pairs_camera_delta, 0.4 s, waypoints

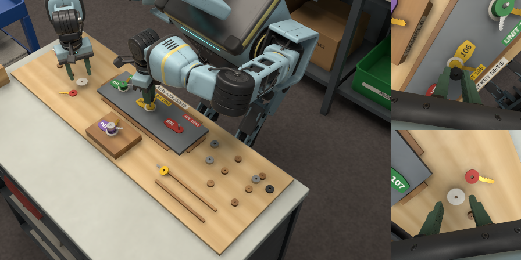R -383 -188 1523, 1 65 76, -92 31 -25, 48. L -142 -103 1430, -1 65 76, 36 -71 61, 21. Base. Camera 1097, 0 -65 -76

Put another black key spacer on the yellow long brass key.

R: position x=+0 y=+3 z=+4 | L: position x=-1 y=+4 z=+3 grip=-10 | base forward=+0 left=+0 turn_left=+0.0
